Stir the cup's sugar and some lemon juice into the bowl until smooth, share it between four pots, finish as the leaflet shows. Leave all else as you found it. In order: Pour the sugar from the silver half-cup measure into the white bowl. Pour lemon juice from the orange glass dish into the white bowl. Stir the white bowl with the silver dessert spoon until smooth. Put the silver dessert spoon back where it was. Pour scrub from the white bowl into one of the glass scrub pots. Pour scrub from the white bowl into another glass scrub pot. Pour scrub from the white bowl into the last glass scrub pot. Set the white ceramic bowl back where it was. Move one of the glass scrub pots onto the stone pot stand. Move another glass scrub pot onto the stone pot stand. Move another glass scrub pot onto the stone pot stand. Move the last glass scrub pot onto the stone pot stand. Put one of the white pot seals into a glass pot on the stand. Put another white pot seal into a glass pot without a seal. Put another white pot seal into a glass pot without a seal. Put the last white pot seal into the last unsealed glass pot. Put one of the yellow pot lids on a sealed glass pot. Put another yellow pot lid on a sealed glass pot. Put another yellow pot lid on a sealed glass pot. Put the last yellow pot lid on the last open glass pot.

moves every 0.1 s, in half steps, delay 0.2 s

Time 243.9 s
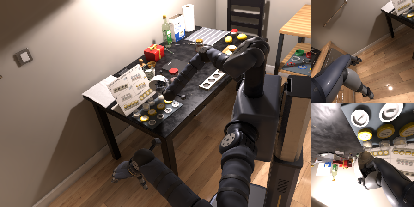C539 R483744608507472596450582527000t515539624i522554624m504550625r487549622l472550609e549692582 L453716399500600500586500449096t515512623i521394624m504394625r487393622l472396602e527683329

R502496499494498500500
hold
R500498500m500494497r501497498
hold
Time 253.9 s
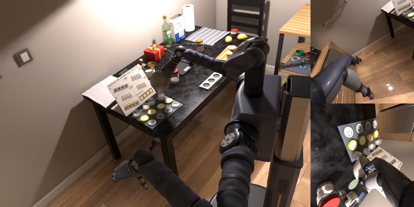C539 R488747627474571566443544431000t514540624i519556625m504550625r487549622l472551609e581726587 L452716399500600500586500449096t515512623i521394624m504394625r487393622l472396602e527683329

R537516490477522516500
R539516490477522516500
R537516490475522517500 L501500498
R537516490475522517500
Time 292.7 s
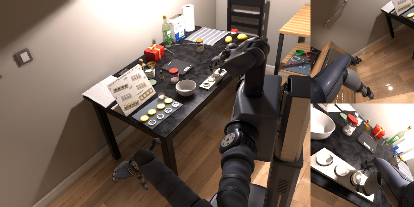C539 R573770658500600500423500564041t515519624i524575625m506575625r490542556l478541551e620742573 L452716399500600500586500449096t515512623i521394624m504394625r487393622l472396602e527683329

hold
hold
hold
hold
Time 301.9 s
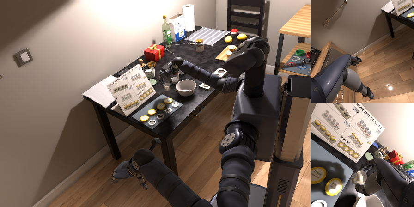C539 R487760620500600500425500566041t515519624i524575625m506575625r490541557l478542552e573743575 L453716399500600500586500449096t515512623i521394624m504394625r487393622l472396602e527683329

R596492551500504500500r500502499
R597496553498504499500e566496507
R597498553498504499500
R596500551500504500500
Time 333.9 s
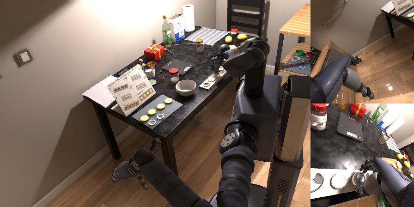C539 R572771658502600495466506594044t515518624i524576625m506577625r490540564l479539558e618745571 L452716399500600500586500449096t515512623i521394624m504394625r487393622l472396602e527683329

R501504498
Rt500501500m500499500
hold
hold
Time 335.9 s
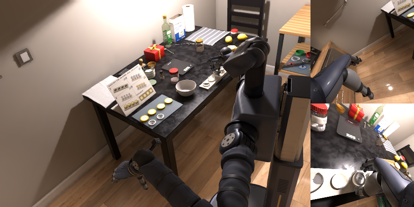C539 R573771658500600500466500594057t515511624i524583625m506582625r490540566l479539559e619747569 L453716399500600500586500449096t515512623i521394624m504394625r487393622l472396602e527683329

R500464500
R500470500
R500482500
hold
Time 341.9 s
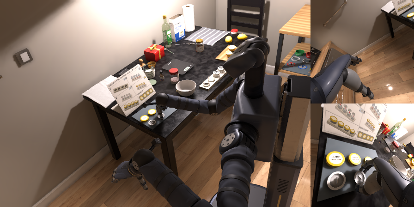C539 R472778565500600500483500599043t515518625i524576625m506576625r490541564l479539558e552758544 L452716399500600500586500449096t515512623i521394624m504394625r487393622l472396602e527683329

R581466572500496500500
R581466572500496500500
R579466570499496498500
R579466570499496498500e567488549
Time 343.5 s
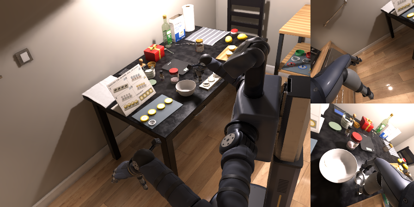C539 R540760625500600499470501595043t515518625i524576625m506576625r490541564l479539558e609751569 L453716399500600500586500449096t515512623i521394624m504394625r487393622l472396602e527683329

R581522572502496499500
R567522557500496500500
R538526533
R514522513
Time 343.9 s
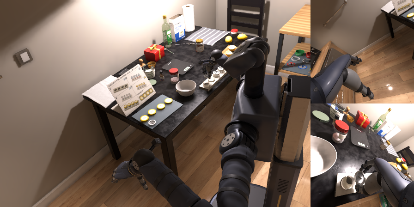C539 R559765643500600500467500594043t515518625i524576625m506576625r490541564l479539558e619749567 L453716399500600500586500449096t515512623i521394624m504394625r487393622l472396602e527683329

R502512501
hold
hold
R500500500
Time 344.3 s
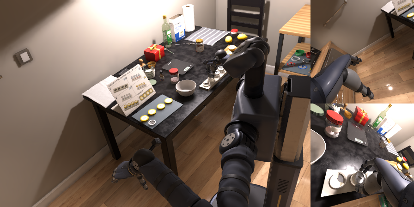C539 R563769645500600499466500594043t515518625i524576625m506576625r490541564l479539558e620750566 L452716399500600500586500449096t515512623i521394624m504394625r487393622l472396602e527683329

R500502500498500499500
R500502500493500496500
R498502501489500497500
R499504502489500497500
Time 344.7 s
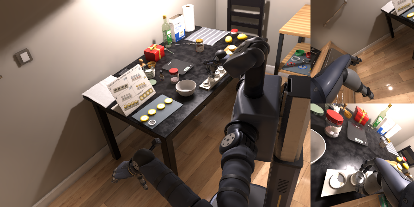C539 R563769645500600499466501594043t515518625i524576625m506576625r490541564l479539558e620749566 L453716399500600500586500449096t515512623i521394624m504394625r487393622l472396602e527683329

R501504502491500496500
R500504500
R498502501
R499502504502500501500
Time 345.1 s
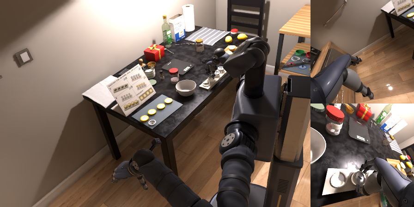C539 R563770645503600491466509594043t515518625i524576625m506576625r490541564l479539558e618747570 L453716399500600500586500449096t515512623i521394624m504394625r487393622l472396602e527683329

R499502504505500503500
R500504500509500504500
R501504496511500503500
R503506495511500503500
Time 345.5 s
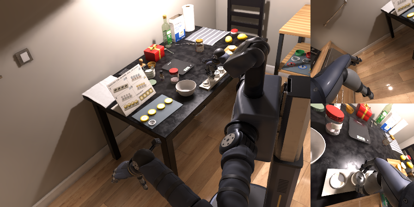C539 R562770646502600493466507594043t515518625i524576625m506576625r490541564l479539558e618748568 L453716399500600500586500449096t515512623i521394624m504394625r487393622l472396602e527683329

R501504498
R501504498502500501500
R500500500
hold
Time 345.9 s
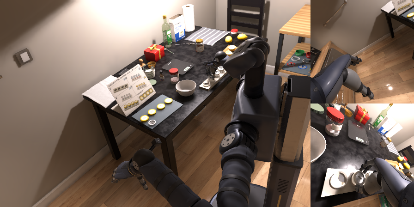C539 R563771645500600499466501594043t515518625i524576625m506576625r490541564l479539558e620750566 L453716399500600500586500449096t515512623i521394624m504394625r487393622l472396602e527683329

hold
Rt500501500
Rt500501500i500500501
R500500500t500498500i500502500m500502500
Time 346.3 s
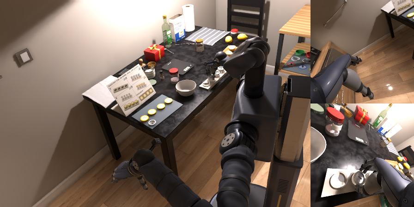C539 R563771645500600500466500594043t515518625i524576625m506576625r490541564l479539558e620751565 L453716399500600500586500449096t515512623i521394624m504394625r487393622l472396602e527683329

Rt500497500i500503500m500503500
Rt500495500i500504499m500505500
Rt500494500i500505500m500505500r500500501l500500501
Rm500504500
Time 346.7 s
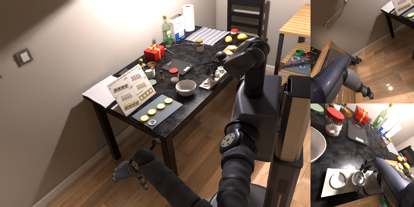C539 R563771645500600500466500594046t515516625i524577625m506578625r490541564l479539558e620751565 L453716399500600500586500449096t515512623i521394624m504394625r487393622l472396602e527683329

Rr500500502l500500502
hold
Rr500499501
hold
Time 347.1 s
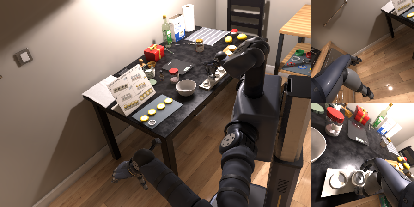C539 R563771645500600500466500594057t515511625i524582625m506583625r490541565l479539559e620751565 L453716399500600500586500449096t515512623i521394624m504394625r487393622l472396602e527683329

hold
R500494500
R500484500
R500474500e505486511
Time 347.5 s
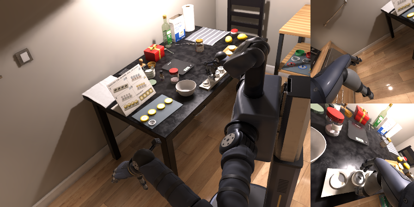C539 R563771645500600500466500594057t515510625i524582625m506583625r491540566l479539560e620751565 L453716399500600500586500449096t515512623i521394624m504394625r487393622l472396602e527683329

R500464500
R500464500
R500472500
R500482500
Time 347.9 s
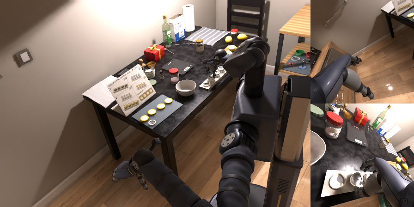C539 R563765645500600500466500594057t515510625i524582625m506583625r491540566l479539560e620748568 L453716399500600500586500449096t515512623i521394624m504394625r487393622l472396602e527683329

hold
hold
hold
R480498480500502500500
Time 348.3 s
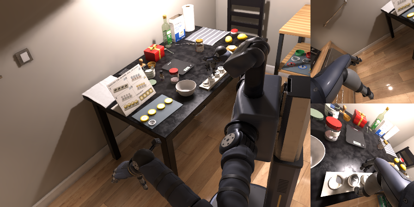C539 R562762645500600500466500594057t515510625i524582625m506583625r491540566l479539560e620747569 L453716399500600500586500449096t515512623i521394624m504394625r487393622l472396602e527683329

R456496460500504500500
R437494442500506500500
R424492433500508500500
R419490428500508500500
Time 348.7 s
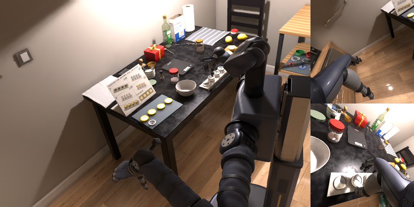C539 R556761640500600500468500595057t515510625i524582625m506583625r491540566l479539560e617748568 L453716399500600500586500449096t515512623i521394624m504394625r487393622l472396602e527683329

R419490426500508500500
R419492426498508501500
R419494426498508501500
R417498427500506500500
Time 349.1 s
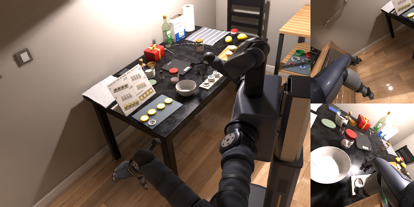C539 R541760626500600501473499596057t515510625i524582625m506583625r491540566l479539560e611750570 L453716399500600500586500449096t515512623i521394624m504394625r487393622l472396602e527683329

R419502426500506500500
R419504426498508501500
R419506426498508501500
R419508426500508500500e417506483
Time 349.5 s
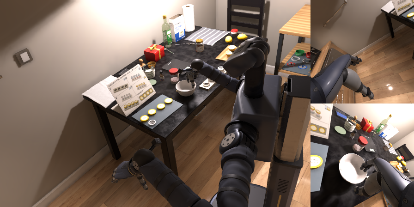C539 R523759610500600501479499598057t515510625i524582625m506583625r491540566l479539560e596752570 L453716399500600500586500449096t515512623i521394624m504394625r487393622l472396602e527683329

R419510428500508500500
R424510433498506501500
R430512438498506501500e423516450
R429514436500506500500e414526417
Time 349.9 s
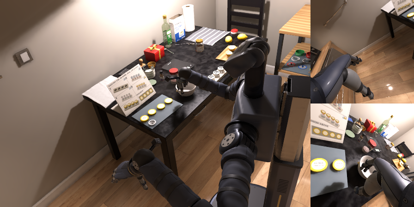C539 R505761594500600500485500599057t515510625i524582625m506583625r491540566l479539560e578754566 L453716399500600500586500449096t515512623i521394624m504394625r487393622l472396602e527683329

R423516429500506500500e414522409
R420516426500508500500
R419516428500508500500
R419516428500508500500e434480455
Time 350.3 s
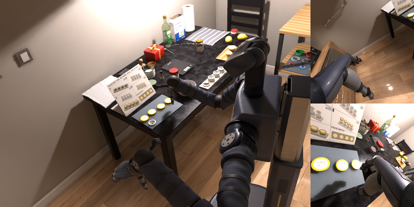C539 R489764580500600500490500599057t515510625i524582625m506583625r491540566l479539560e559758551 L453716399500600500586500449096t515512623i521394624m504394625r487393622l472396602e527683329

R421516428501508502500e437476457
R421516428501508502500e439472450
R421516428500506500500
R438518444500504500500
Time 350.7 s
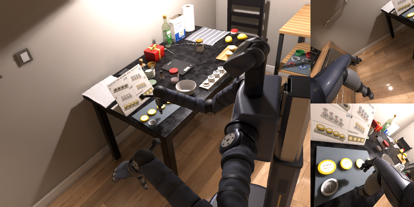C539 R471767564500600500496500600057t515510625i524582625m506583625r491540566l479539560e544754540 L453716399500600500586500449096t515512623i521394624m504394625r487393622l472396602e527683329

R467524469
R489522490501502502500
hold
R500502500
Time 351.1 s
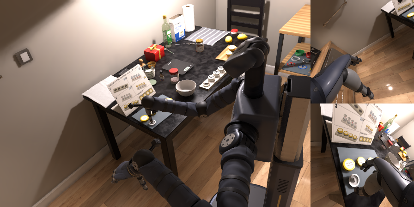C539 R458771552501600500500500600057t515510625i524582625m506583625r491540566l479539560e535749531 L452716399500600500586500449096t515512623i521394624m504394625r487393622l472396602e527683329

hold
hold
R500504500
R500512500498500501500
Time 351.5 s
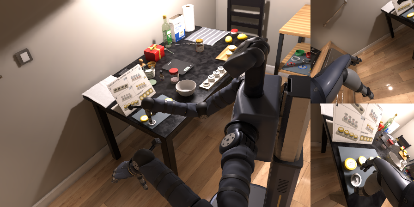C539 R458773552500600500500500600057t515510625i524582625m506583625r491540566l479539560e535749530 L453716399500600500586500449096t515512623i521394624m504394625r487393622l472396602e527683329

R500522500
R500528500
R502528499
R502522499
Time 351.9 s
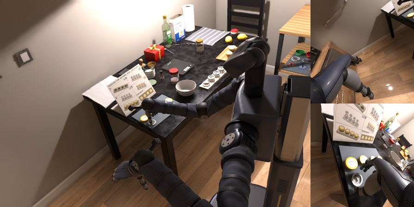C539 R457776552500600499500501600057t515510625i524582625m506583625r491540566l479539560e536750529 L453716399500600500586500449096t515512623i521394624m504394625r487393622l472396602e527683329

R500512500
hold
hold
Rt500505500i500495500m500495500
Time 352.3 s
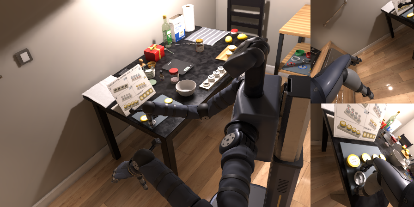C539 R458780552500600500500500600057t515510625i524582625m506583625r491540566l479539560e536751529 L453716399500600500586500449096t515512623i521394624m504394625r487393622l472396602e527683329

Rt500512500i500488500m500488500
Ri500488500m500488500
Rt500510500i500494500m500495500
Rt500501499i499500499m500500499
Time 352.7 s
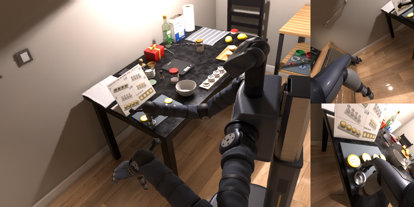C539 R457780552500600500500500600043t515517625i524575626m506576625r491540566l479539560e536751529 L453716399500600500586500449096t515512623i521394624m504394625r487393622l472396602e527683329

Rr500500499l500500499
hold
Ri500499500m500499500r499501498
hold
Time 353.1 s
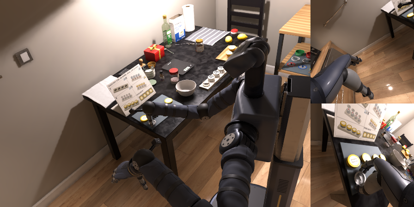C539 R457780552500600500500500600043t515517625i524574625m506575625r491540566l478539559e536751529 L453716399500600500586500449096t515512623i521394624m504394625r487393622l472396602e527683329

hold
R502496501
R505482505
R516468514500498500500
